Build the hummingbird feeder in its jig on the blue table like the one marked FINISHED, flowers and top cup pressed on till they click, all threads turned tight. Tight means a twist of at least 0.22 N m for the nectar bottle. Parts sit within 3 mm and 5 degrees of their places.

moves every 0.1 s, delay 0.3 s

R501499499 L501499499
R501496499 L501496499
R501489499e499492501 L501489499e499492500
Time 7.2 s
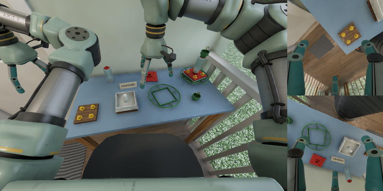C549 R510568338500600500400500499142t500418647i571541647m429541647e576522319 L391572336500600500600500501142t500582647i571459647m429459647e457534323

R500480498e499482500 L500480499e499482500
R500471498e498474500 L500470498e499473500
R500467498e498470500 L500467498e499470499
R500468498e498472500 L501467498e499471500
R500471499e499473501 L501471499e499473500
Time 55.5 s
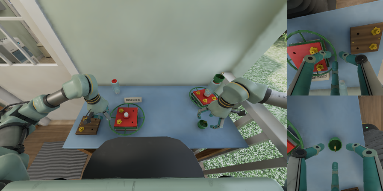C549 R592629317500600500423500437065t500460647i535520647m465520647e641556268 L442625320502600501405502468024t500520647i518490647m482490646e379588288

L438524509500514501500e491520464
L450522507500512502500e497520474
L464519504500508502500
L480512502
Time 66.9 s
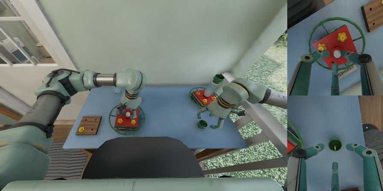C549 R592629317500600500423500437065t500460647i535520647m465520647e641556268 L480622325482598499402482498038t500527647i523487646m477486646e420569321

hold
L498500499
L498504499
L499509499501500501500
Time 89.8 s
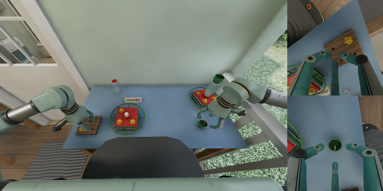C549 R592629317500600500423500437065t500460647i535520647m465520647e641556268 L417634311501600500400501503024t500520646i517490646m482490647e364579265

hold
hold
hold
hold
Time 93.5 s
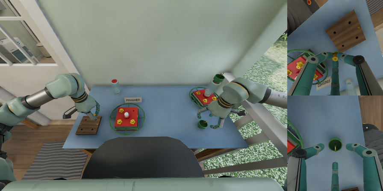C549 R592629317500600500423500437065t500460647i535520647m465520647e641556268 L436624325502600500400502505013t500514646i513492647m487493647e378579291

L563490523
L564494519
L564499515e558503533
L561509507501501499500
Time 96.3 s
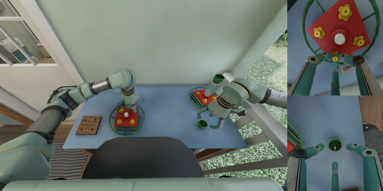C549 R592629317500600500423500437065t500460647i535520647m465520647e641556268 L485629335506600500400506507013t500514646i513492647m487493647e416587315

L499499499
hold
hold
L499502499
L499506499
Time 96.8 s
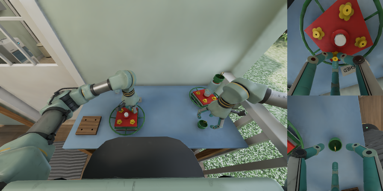C549 R592629317500600500423500437065t500460647i535520647m465520647e641556268 L485631335506600500400506507013t500514646i513492647m487493647e416588315

L499510499e502514495
L498510498
L498511498
L498509498
L499505498
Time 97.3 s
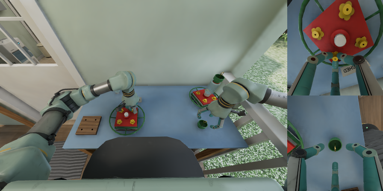C549 R592629317500600500423500437065t500460647i535520647m465520647e641556268 L485632336506600501400506507013t500514646i513492647m487493647e416590315

L499501499
L499498499
L499496499
hold
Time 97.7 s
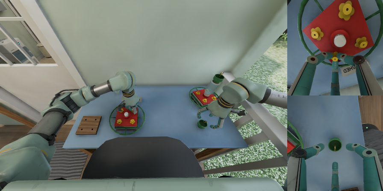C549 R592629317500600500423500437065t500460647i535520647m465520647e641556269 L485632336506600501400506507013t500514646i513492647m487493647e416590315

L500496498
hold
L499497498
hold
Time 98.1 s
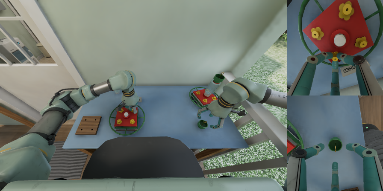C549 R592629317500600500423500437065t500460647i535520647m465520647e641556268 L485631335506600500400506507013t500514646i513492647m487493647e416589314

hold
L499500499
L499501499
L499502499t500494497i490506494m510505494
Lt500501499i498502497m502501497
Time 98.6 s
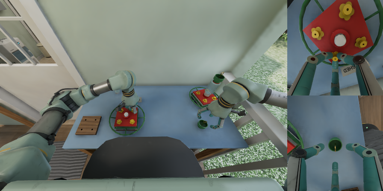C549 R592629317500600500423500437065t500460647i535520647m465520647e641556268 L485631335506600500400506507013t500514646i513492647m487493647e416589314

Lt500506500i504498499m497498499
Lt500507501i504498500m496497500
Lt500506502i505497501m495497501
L499497499500499500500t500506501i505497501m495497501
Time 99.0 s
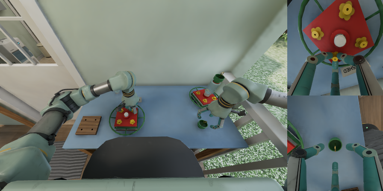C549 R592629317500600500423500437065t500460647i535520647m465520647e641556268 L485632335506600500400506507015t500515645i514492646m486493646e416589314

L499488500500496500500t500512500i511494500m489494500
L496479503499489500500t500520500i517490500m483490500
L490473513499474500500t500518500i516491500m484490500e493474507
L482473524499458500500e489470506
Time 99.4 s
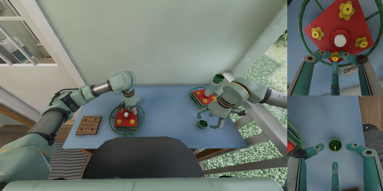C549 R592629317500600500423500437065t500460647i535520647m465520647e641556268 L485631335506600500400506506031t500524647i520488647m480489647e416588315

L476476533499447500500e487471504
L473480537499443500500e487470503
L472483538499442500500m499500500e489473502
L471485539499441501500e492474502
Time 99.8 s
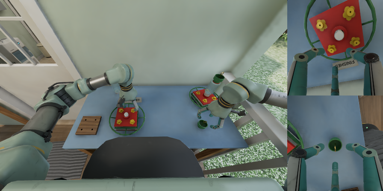C549 R592629317500600500423500437065t500460647i535520647m465520647e641556268 L480623342505600501406505468066t500542647i535480647m465479647e413579317

L471486540499441501500e496475503
L471488540499441501500e500477504
L471489540499441502500e504477505
L471490541499444502500e507480505
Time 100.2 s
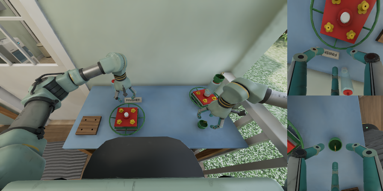C549 R592629317500600500423500437065t500460647i535520647m465520647e641556268 L471618355503600502446504416068t500542647i536479647m464479647e410570317

L469489543499456502500e513484507
L467489547500471501500
L464490551500486500500
L463493551500494500500
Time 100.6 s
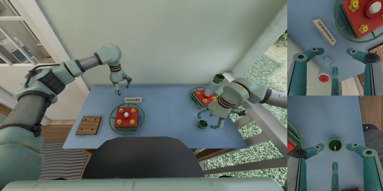C549 R592629317500600500423500437065t500460647i535520647m465520647e641556268 L462615369500600501507501400068t500542647i536479647m464479647e411562319

L468497543
L476500531500500500500
L486501517500501500500
hold
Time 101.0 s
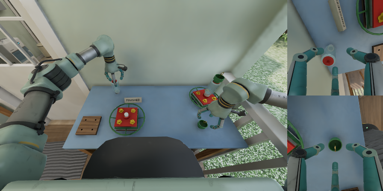C549 R592629317500600500423500437065t500460647i535520647m465520647e641556268 L451613386500600500521500402068t500542647i536479647m464479647e419560322

hold
hold
hold
hold
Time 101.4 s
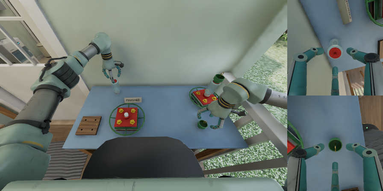C549 R592629316500600500423500437065t500460647i535520647m465520647e641556267 L447613390500600500520500402068t500542647i536479647m464479647e424560323

hold
hold
L500499497
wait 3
L499506498
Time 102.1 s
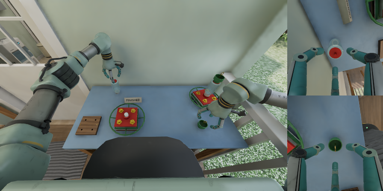C549 R592629316500600500423500437065t500460647i535520647m465520647e641556267 L447614390500600500520500402068t500542647i536479647m464479647e424560323

L498514498
L498525498
L499530498
L499529498
L500524498t500495500i496502500m504502500
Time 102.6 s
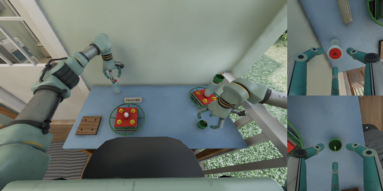C549 R592629316500600500423500437065t500460647i535520647m465520647e641556268 L447616390500600500520500402068t500542647i536479647m464479647e424562323

L499514498t500488500i490506500m511506500
Lt500488500i490506500
Lt500496499i495503499m505503499
Lt500493497i491505496m510506496
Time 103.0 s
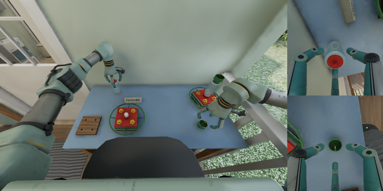C549 R592629316500600500423500437065t500460647i535520647m465520647e641556267 L447626390500600500520500402064t500540647i535480647m465480647e425567323

Lt500488495i484509493m516509493
Lt500487496i484509494m516509494
hold
Lm515509494
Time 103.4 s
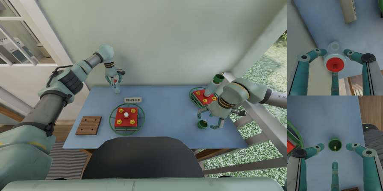C549 R592629316500600500423500437065t500460647i535520647m465520647e641556267 L447627390500600500520500402051t500534646i529483646m471483646e425568323

hold
hold
L499497498
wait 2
L501488494500499500500
L503478489500498500500
L509467476500496500500
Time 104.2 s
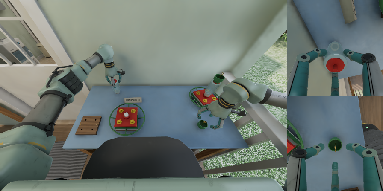C549 R592629316500600500423500437065t500460647i535520647m465520647e641556267 L447627390500600500520500402050t500533646i529484646m472483646e425567323

L515463462500494500500
L521463448500492500500
L524464441500491500500
L525467437499491500500
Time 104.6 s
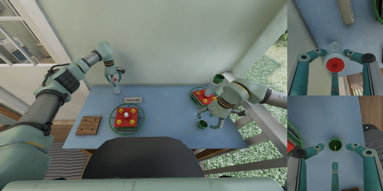C549 R592629316500600500423500437065t500460647i535520647m465520647e641556267 L449620386500600500522500403050t500533646i529484646m472483646e418564321

L526470436499492499500
L527472435499492499500
L527475434499491499500
L528477434499491500500
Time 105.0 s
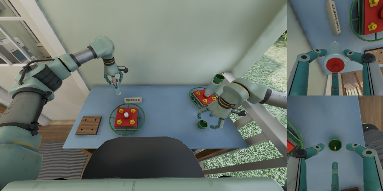C549 R592629316500600500423500437065t500460647i535520647m465520647e641556268 L457609368499600501531501405050t500533646i529484646m472483646e407556317

L528481433499491500500e501474498
L528487434499492500500
L526494437499492500500
L520503451499494499500
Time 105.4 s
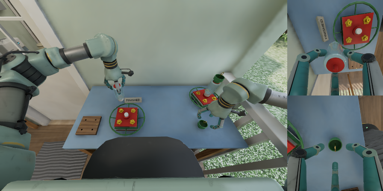C549 R592629317500600500423500437065t500460647i535520647m465520647e641556268 L466601347500600501540501409050t500533646i529484646m472483646e403545315

L513511466499496499500
L507511482m515510494
L502507492499499500500
hold
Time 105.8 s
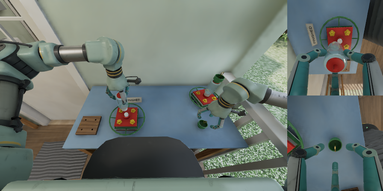C549 R592629317500600500423500437065t500460647i535520647m465520647e641556268 L474600328499600501548501412050t500533646i529484646m472483646e405541316

hold
hold
hold
hold
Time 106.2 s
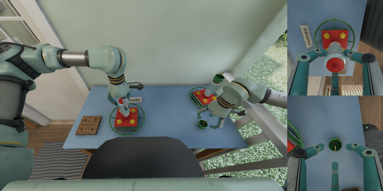C549 R592629317500600500423500437065t500460647i535520647m465520647e641556268 L476602325499600500549500413050t500533646i529484646m471484646e406542316

hold
L499500500
hold
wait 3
L499499499500483500500
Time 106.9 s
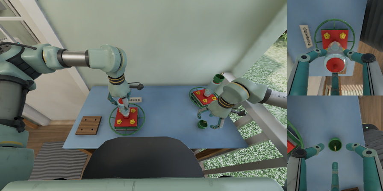C549 R592629317500600500423500437065t500460647i535520647m465520647e641556268 L476603326499600500549500413050t500533646i528484646m471484646e406542316

L499501499500467500500e502483498
L499502500500457500500e503468495
L499502499500458500500e507454492
L499501499500461500500e518434487
L500501498500462500500e534416481
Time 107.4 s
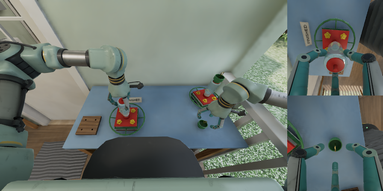C549 R592629317500600500423500437065t500460647i535520647m465520647e641556268 L476603326499600500566500425050t500533646i528484646m471484646e407537316

L499501499501462500500e550408475
L499501499501459500500e565413471
L498501500501455499500
L498500501501462499500m513512495
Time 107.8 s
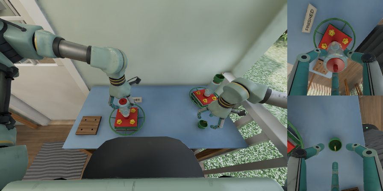C549 R592629317500600500423500437065t500460647i535520647m465520647e641556268 L476604325499600499592500461050t500533646i528484646m471484646e416513310

L498500502501475499500i481504495m509516495
Li479499495m507520495
Li479496495m507522494
Li479494495m507523494
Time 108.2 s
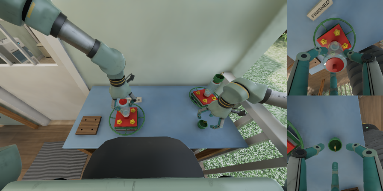C549 R592629317500600500423500437065t500460647i535520647m465520647e640556268 L475605326500600500600500505050t500533646i532491645m476478646e435493302

Li479493495m507524494
L500499499500502500500
L500499499500521500500t500487496i480493495
L500500499500543500500
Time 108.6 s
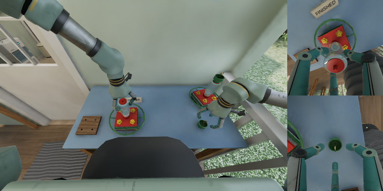C549 R592629317500600500423500437065t500460647i535520647m465520647e641556268 L476605326500600500600500509049t500533646i530490645m475478646e436493302

L499500498500561500500
L499500498500570500500t500488496i486499496e464534518
L498500498500573500500i493503498m519514493
L498501499500574500500i496504499m521512493
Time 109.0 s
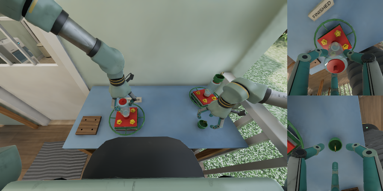C549 R592629317500600500423500437065t500460647i535520647m465520647e641556268 L476605326500600500598500481050t500532646i523483645m466484647e430497304

L498501499500574500500
L498501499500574500500i495505498m521512493
L498501499500574500500
L498501499500574500500
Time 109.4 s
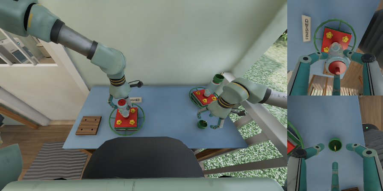C549 R592629317500600500423500437065t500460647i535520647m465520647e641556268 L476605326500600500554500416050t500532646i521482645m464485647e420507309

L498500499500574500500e482535510
L498501500500574500500
L498501500500574500500
L498501500500574500500
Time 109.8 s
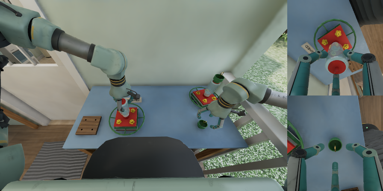C549 R592629317500600500423500437065t500460647i535520647m465520647e641556268 L476605326499600500474500403050t500533646i523483645m466484646e414517312

L498501500500574500500
L498501500500575500500t499488496i493505497m519513493
L498501500500575500500
L498501500500574500500
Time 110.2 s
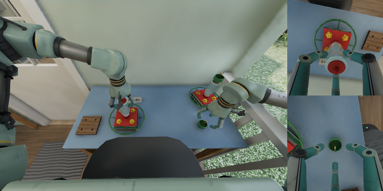C549 R592629317500600500423500437065t500460647i535520647m465520647e641556268 L476605326500600500411500454050t500533646i523483645m466484646e409527314

L499501500500574500500t499488496i494504498m520512493
L500500499500574500500
L500501499500574500500
L499501500501574500500
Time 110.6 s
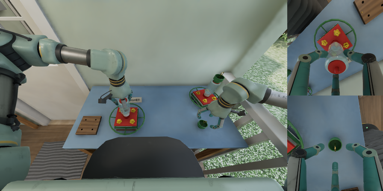C549 R592629317500600500423500437065t500460647i535520647m465520647e641556268 L476605326500600500406500535050t500533646i524484645m467483646e407535315

L499501500501574500500
L499500500500575500500
L499500500500575500500t499488496i491503498m517515493
L499500500500575500500
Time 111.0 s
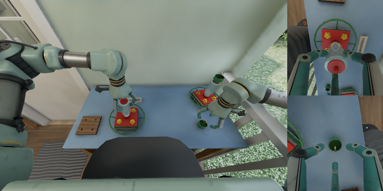C549 R592629317500600500423500437065t500460647i535520647m465520647e641556268 L476605326500600500462500593050t500533646i526485645m469482646e406544317

L499500499500574499500
L499500499500573499500
L500500499500573499500e505532502
L500500499501574500500
